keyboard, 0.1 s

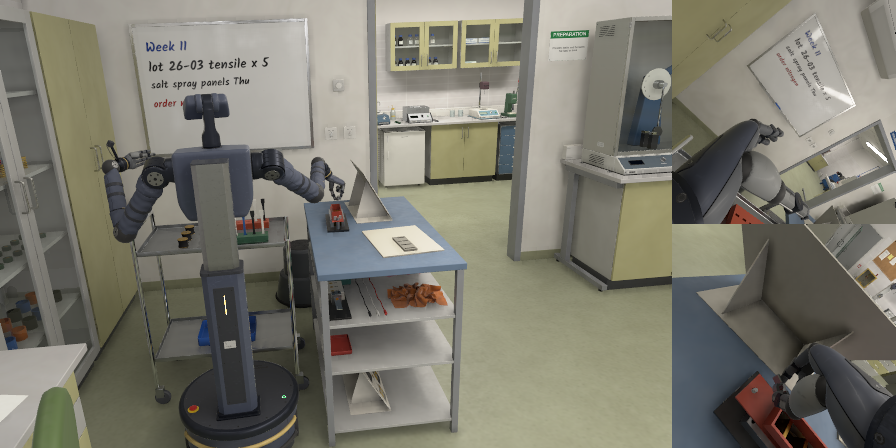R -19 694 2606, 0 100 -1, 94 0 35, 5, tips 15 33 124, 16 60 126, 7 45 62, -10 43 56, -22 41 51. L -896 382 2373, 86 -8 50, 50 -5 -87, 96, tips 15 12 123, 21 -106 124, 4 -106 125, -13 -107 122, -28 -104 102. Base. Camera 1661, -1 31 95, 100 4 0

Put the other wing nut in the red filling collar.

R> a2 f7 w3 x5
